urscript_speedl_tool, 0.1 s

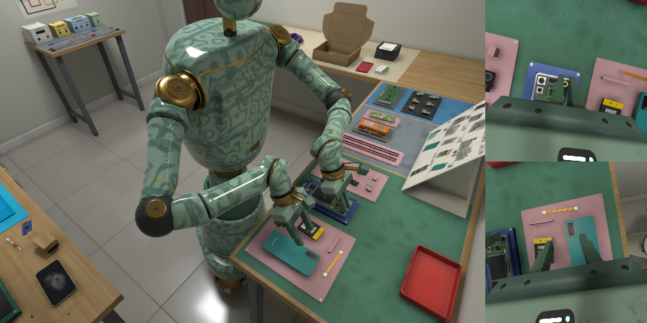R 139 674 437, 41 87 -29, -58 0 -81, 50. L 290 712 556, 35 89 -28, -61 0 -79, 10. Base. Camera 752, -3 67 74, 100 4 0

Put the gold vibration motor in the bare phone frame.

speedl(in_tool([0.000, 0.000, 0.000, 0.00, 0.00, 0.00]), a=5) # right
rq_move(138) # right
speedl(in_tool([-0.019, 0.006, 0.028, 0.00, 0.00, 0.00]), a=5) # left
rq_move(234) # left
set_base([0.000, 0.000, 0.00])
